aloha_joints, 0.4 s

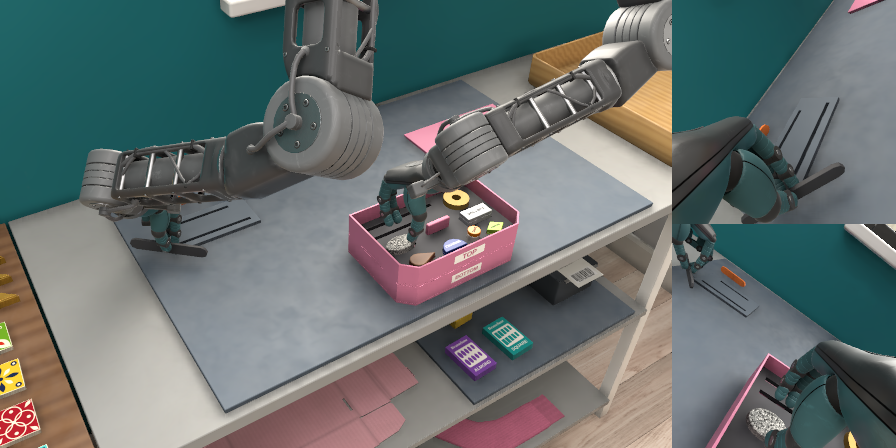R joints -27 -3 -90 81 -64 -86 95, -32 166 865, 0 1 -100, 100 1 0, 33, tips 15 23 125, 23 70 125, 7 71 126, -10 40 66. L joints -42 19 32 93 78 -60 -88, 186 474 808, 0 0 -100, -79 61 0, 0, tips 15 -38 124, 24 -53 126, 7 -54 125, -10 -42 57. Torso joints 532. Base. Camera -688 683 1560, 66 -40 -64, -52 -86 0
[-0.732, 0.326, 0.565, 1.631, 1.366, -1.043, -1.544, 0.00, 0.015, -0.038, 0.124, 0.024, -0.053, 0.126, 0.007, -0.054, 0.125, -0.010, -0.042, 0.057, -0.473, -0.055, -1.569, 1.418, -1.120, -1.509, 1.656, 0.34, 0.015, 0.023, 0.125, 0.023, 0.070, 0.125, 0.007, 0.071, 0.126, -0.010, 0.040, 0.066, 0.532, 0.000, 0.000, 0.000]

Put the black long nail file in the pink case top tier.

[-0.799, 0.337, 0.539, 1.736, 1.356, -1.088, -1.588, 0.00, 0.016, -0.049, 0.120, 0.022, -0.045, 0.122, 0.006, -0.048, 0.122, -0.011, -0.043, 0.056, -0.437, 0.133, -1.606, 1.660, -1.082, -1.466, 1.485, 0.34, 0.015, 0.023, 0.125, 0.023, 0.070, 0.125, 0.007, 0.071, 0.126, -0.010, 0.040, 0.066, 0.532, 0.000, 0.000, 0.000]
